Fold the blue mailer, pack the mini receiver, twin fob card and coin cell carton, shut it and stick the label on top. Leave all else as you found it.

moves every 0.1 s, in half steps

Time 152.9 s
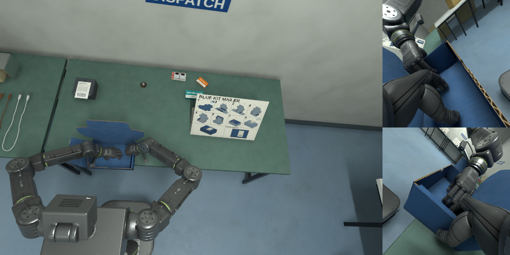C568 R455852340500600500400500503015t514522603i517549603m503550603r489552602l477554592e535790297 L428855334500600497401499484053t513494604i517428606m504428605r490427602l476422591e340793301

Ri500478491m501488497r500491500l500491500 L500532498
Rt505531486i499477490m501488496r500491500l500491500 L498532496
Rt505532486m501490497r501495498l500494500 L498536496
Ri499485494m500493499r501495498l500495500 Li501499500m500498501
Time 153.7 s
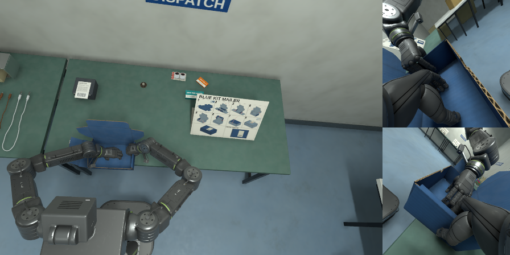C568 R456852340498600500400498502004t515524604i517540604m502541604r490542601l476541592e535790297 L429856334500600498401500484053t513495604i518430605m504430604r490427602l477426591e341794301

R500484500500500510500 Lt500496501i501496501
R498502502500500498500 L500500500500500500500t500495501r500501500l500501500
R498502502t508534483i499484490m502492495r500499500l499499500 Lt499494500m499494502
hold
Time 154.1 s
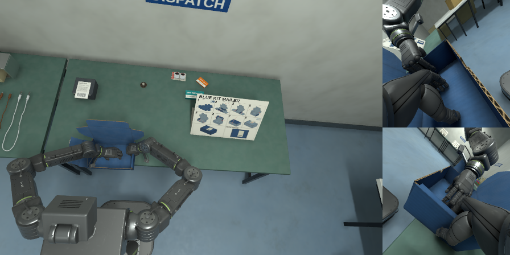C568 R456852340497600500400497502004t515524604i517540604m503540604r490542601l477541592e535790297 L429856334500600498401500484053t513494605i518428606m504429605r490428602l477427591e341794301

Lm499495502
Li499502500
R502502496500502502500t506528488i499489495m498493496l499499500 Lt500501500m499494502
R504504494500502506500t506523491i499492496m498494496r500501501 Lt500503500
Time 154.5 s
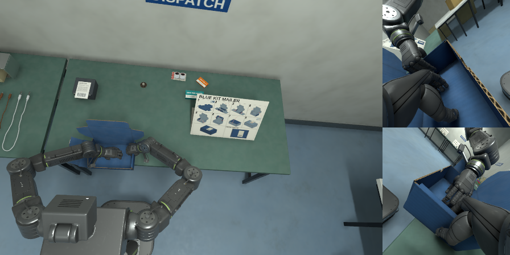C568 R456852340497600500400497502004t516524604i517540604m507540603r489542601l476541592e535790297 L429855334501600498401501484049t512490604i518428606m503429606r490428602l477427591e341794301

R508508492500502510500t506519493i499493497 Lm499494501
R510512492500502514500t506516495i500494498m498495497
R510516492498504512500t505514496i501495498m498495497r500498499 L500504500
R508522492498502508500t504512497i500494497
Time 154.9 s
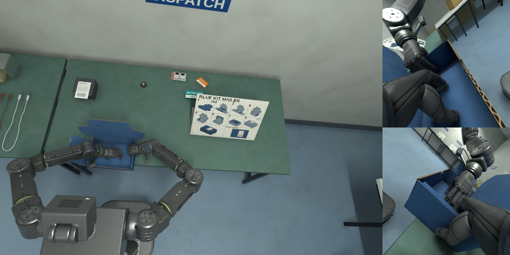C568 R456852339491600501400491503005t517524604i517541605m505541603r489542602l476541592e537791294 L429855334501600498401501484052t512492604i518428606m503427606r490428602l477427591e341794301

R506526494t503511497m499495498
R504528496t502510497m500496498l500499499 Lm500497500
R502524498t500510498i500495498 Lm500498500
R502520498t499509498m500497498l501499500 Lm500499500
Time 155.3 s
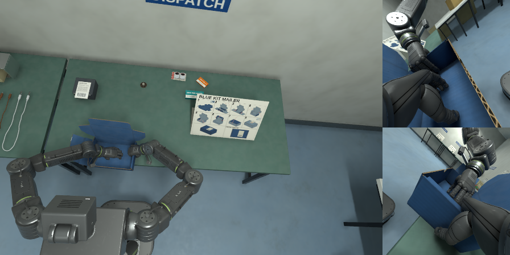C568 R457855339490600500401490503005t519524604i516541604m504541603r489541601l476541592e537793293 L429855334501600498401501484053t512492604i518428606m503426606r490428602l477427591e341794301

Rt500505499i500497499m500498499r501500500
Rt500501500i500499500m500499500r500500501l500500501 Lm501500500
Rt500499500i500501500m500501501r500501500l500501500 Lm500501500
Rt500499500i500502500m500502500r499502500
Rt500499500l500502500 Lt501497500r500499500l500499500
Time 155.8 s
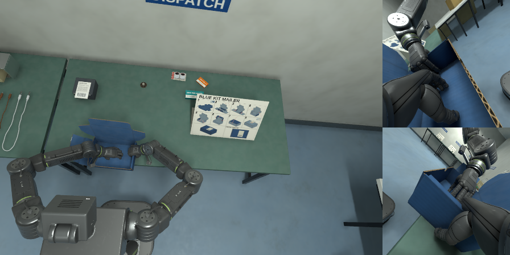C568 R457856339490599500401490503007t519522604i517542604m504542604r489542602l476542592e537794293 L429856334501600498401501484053t512493604i518428606m503426605r490428602l477427591e341794301

Rr500502500l499503500 Lt501492500i500502500m500502500
Rl500502500 Lt501489500i500504500m500503500
Rt500499499i499502500 Lt501492500m500504500
Lt500497500
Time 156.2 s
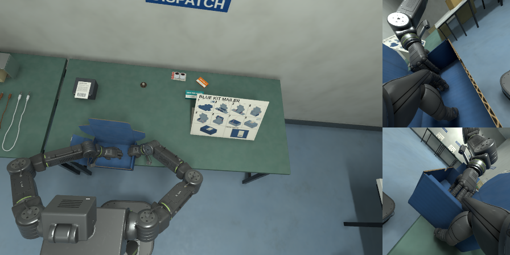C568 R457856339490600500401490503009t519522604i516543604m504543603r489544602l476544592e537794293 L429856334501600498401500484045t513487605i518431606m503428605r490427602l477426591e341794301

Lt500501500i500500499m500502500
Rt500501500i500502501 Lt500502500i500499500
Rt500502501i500502501 Lt500503500i500498500m501500500
Rt500504501 Lt500504500m500499500
Rt500504500i500503501 Li500499500
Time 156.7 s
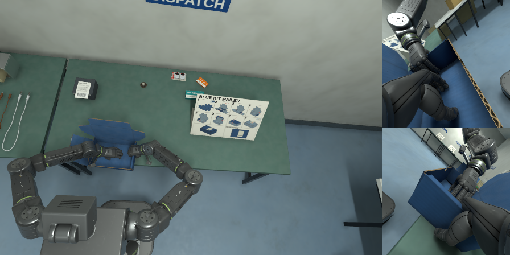C568 R457856339490600500401490503008t519523604i516543604m504544603r489544602l476544592e537794293 L429856334500600498401500484045t513488605i518430606m503429605r490427602l477426591e341794301

Lt500504500
Rt500504499 Lt500504500i500499500
L500498498
R502506498t500504499 L504468492510498500500r500501500l500501500
R502508498 L508430486520498499500i500500499m500500501r500502500l500502500
Rt500505499 L513398480530496501500i500501500m500501500
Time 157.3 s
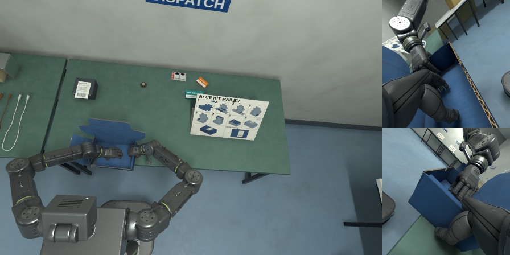C568 R457856339490600500401490503007t519524604i516544604m504544604r489544602l476544592e537794293 L429852334501600502401501484050t513492605i518429605m503429605r490428602l477427591e340793301

L519388477534496501500t500499500
L539400471536496501500
Rt500505499 L563422464536498501500
Rt500506499 L587454458536496501500
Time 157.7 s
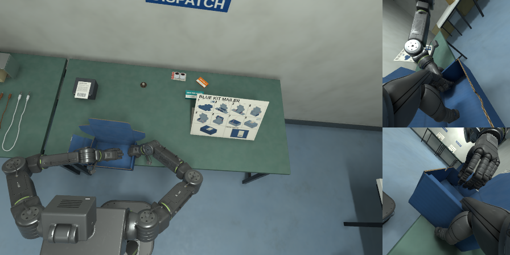C568 R457856339490600500401490503007t519524604i516544604m504544604r489544602l476544592e537794293 L435835330499598521402503482048t513491605i518430606m503430605r490429602l477428591e339791302

L599482455534496499500
L583508464526496499500
Ri500502502 L553524477
Rt501506498 L526528489
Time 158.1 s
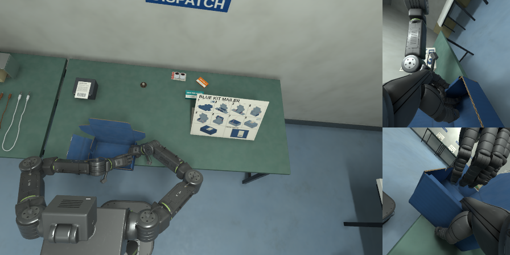C568 R457856339490600500401490503007t519525604i516544604m504544604r489544602l476544592e537794293 L448835325498593536402506481048t513491605i518430606m503430605r490429602l477428591e351799304

Rt501507498 L510524496
L502518498
R500510498 L500516498
Rt500508497i500503500 L498516498
